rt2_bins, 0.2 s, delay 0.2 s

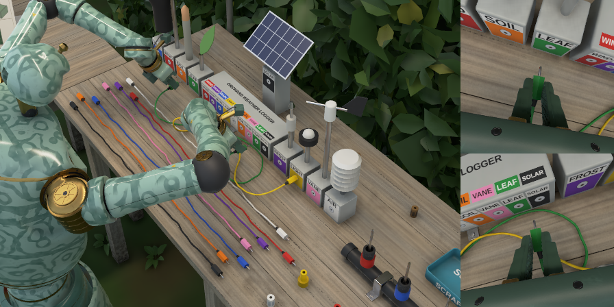R 614 -146 911, 56 -3 -83, -7 -100 -1, 13. L 608 207 909, 47 3 -88, 10 -100 2, 13. Base. Camera -156 -1310 2279, 38 60 -71, 82 -56 -3

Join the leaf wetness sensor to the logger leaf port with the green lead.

0 133 129 124 128 129 129 255 132 128 123 128 128 127 254 128 128 128
